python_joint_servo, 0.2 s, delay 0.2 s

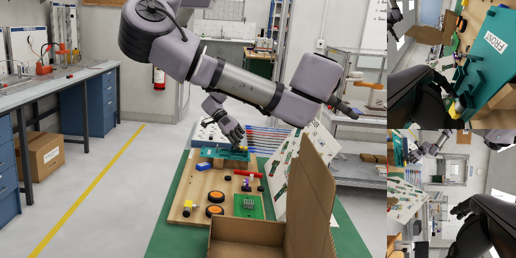R joints -23 54 96 -42 58 19, 398 -312 430, 75 43 -50, -32 90 30, 96, tips 15 -12 123, 26 105 124, 5 106 125, -16 106 122, -40 102 103. L joints -35 18 90 103 -37 -158, 207 237 90, 66 -1 -75, -16 97 -15, 23, tips 15 -20 124, 23 -73 126, 5 -43 73, -11 -40 65, -27 -37 59. Torso joints 789. Base. Camera 144 -1116 597, -9 95 -31, 99 12 6
right.servo_j([-0.399, 0.934, 1.680, -0.731, 1.013, 0.331])
right.gripper.move(0.096)
right.move_thumb(0.015, -0.012, 0.123)
right.move_index(0.026, 0.105, 0.124)
right.move_middle(0.005, 0.106, 0.125)
right.move_ring(-0.016, 0.106, 0.122)
right.move_little(-0.040, 0.102, 0.103)
left.servo_j([-0.616, 0.313, 1.563, 1.799, -0.641, -2.753])
left.gripper.move(0.023)
left.move_thumb(0.015, -0.020, 0.124)
left.move_index(0.023, -0.073, 0.126)
left.move_middle(0.005, -0.043, 0.073)
left.move_ring(-0.011, -0.040, 0.065)
left.move_little(-0.027, -0.037, 0.059)
torso.move(0.789)
base.move(0.000, 0.000, 0.000)

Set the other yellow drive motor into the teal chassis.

right.servo_j([-0.397, 0.933, 1.679, -0.732, 1.014, 0.332])
left.servo_j([-0.682, 0.342, 1.679, 1.759, -0.615, -2.676])
left.gripper.move(0.022)
left.move_middle(0.005, -0.043, 0.074)
